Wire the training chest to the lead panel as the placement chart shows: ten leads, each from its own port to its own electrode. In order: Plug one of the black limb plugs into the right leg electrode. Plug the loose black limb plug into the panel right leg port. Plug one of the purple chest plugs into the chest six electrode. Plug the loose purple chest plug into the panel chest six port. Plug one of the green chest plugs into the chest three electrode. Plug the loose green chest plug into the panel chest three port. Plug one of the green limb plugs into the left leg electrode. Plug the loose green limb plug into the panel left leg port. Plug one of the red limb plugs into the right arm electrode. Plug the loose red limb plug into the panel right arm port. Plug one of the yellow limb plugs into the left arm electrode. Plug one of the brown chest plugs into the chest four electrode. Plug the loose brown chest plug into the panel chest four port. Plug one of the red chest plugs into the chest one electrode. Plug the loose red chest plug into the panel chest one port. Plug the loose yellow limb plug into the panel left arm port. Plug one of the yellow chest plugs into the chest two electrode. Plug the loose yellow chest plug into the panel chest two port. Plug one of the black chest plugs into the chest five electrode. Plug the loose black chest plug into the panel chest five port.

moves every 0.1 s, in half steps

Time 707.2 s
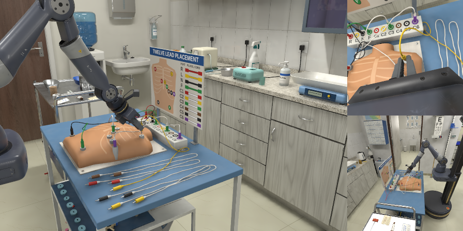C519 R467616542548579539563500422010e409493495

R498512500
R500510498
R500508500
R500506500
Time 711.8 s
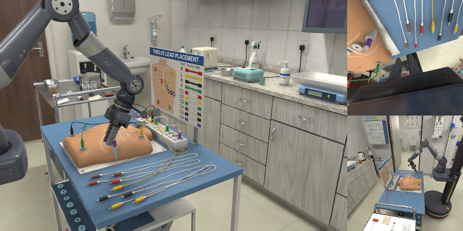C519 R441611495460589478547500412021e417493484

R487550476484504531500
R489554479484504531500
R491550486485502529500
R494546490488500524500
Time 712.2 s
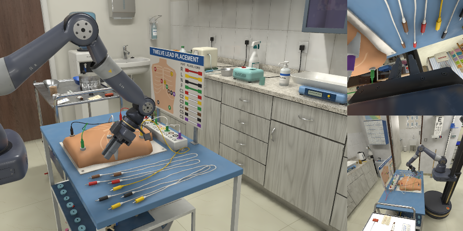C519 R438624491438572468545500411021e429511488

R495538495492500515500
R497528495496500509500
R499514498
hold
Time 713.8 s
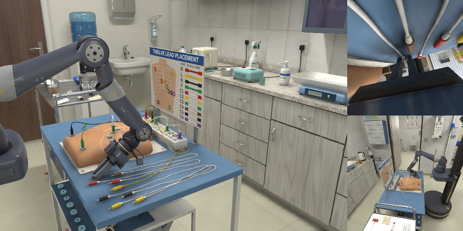C519 R429640487429562465544500410012e435529491

R499498498
hold
hold
R498480500503500497500
R498462500507500489500
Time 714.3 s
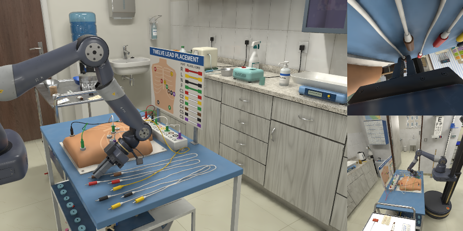C519 R429638487430563466544500410010e435526490

R500450502511500480500
R499442506512498474500
R500438510513496470500
R499438512516496469500
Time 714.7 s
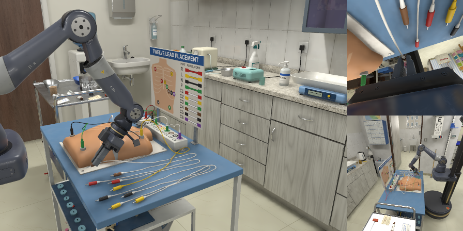C519 R429628488441575470545500411010e426506487

R499442512518496467500
R501444515518496467500
R500448518518496469500
R499448520518494467500
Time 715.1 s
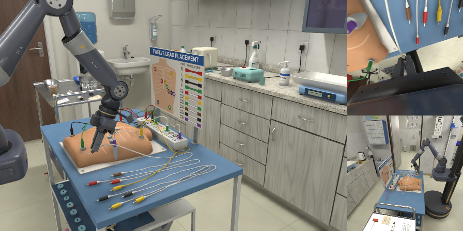C519 R429614492465592481548500412010e412488482

R499450520518492467500
R501454523520494468500
R500456527520494468500
R502458527520492470500
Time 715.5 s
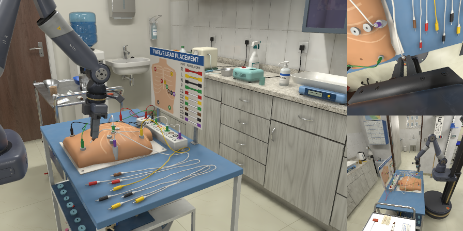C519 R429604497490599494553500415010e396475476

R501458531520490470500
R502460533521492470500
R503462538521492470500
R503466540521490470500
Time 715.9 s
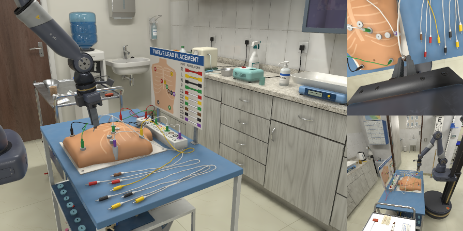C519 R430597504510599508558500418010e383468471

R503470546521488470500
R504476552523488471500
R508486562525488473500
R510500570522486474500
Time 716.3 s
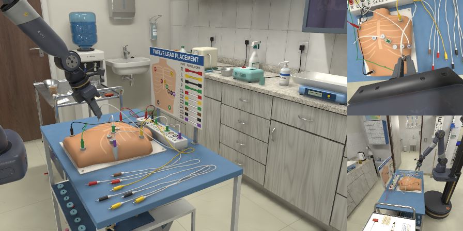C519 R431591517532590528565500424010e377467470

R511530575520486476500
R512558573519488480500
R510572552515494487500
R505570530510496492500
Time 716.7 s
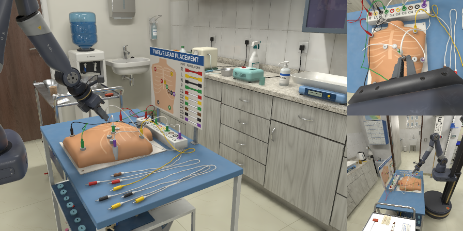C519 R434601531542580543571500430010e388475485

R504556511
R501538502
R500520500
hold
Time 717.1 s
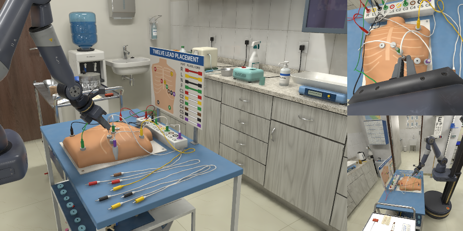C519 R434610533543579545572500431010e395482493

hold
hold
hold
hold
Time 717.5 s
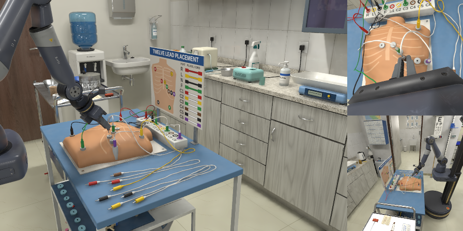C519 R434610533542579545572500431010e395482493

R500498498
hold
hold
hold
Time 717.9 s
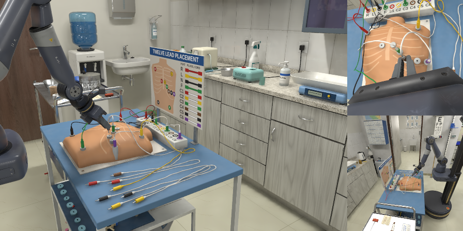C519 R434610533542579545572500431010e395482493

hold
hold
hold
hold
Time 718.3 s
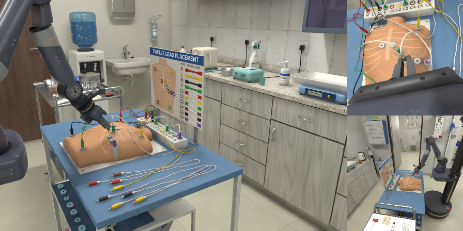C519 R434610533542579545572500431010e395482493

hold
hold
R500504498
R500510500
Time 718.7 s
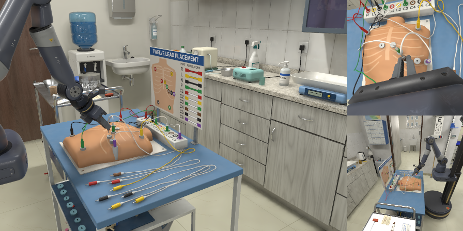C519 R434611533542579545572500431010e396482493

R500512500
R500512500
R500512498
R502508499
